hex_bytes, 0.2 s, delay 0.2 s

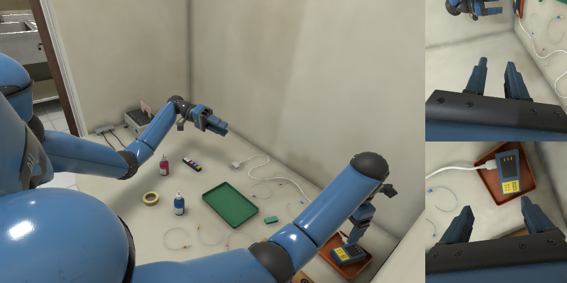R 389 591 471, 8 99 7, 29 5 -95, 80. L 61 499 811, 83 13 -54, 9 93 36, 32. Base. Camera 721, 2 57 82, 100 -4 0

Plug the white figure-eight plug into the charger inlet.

done
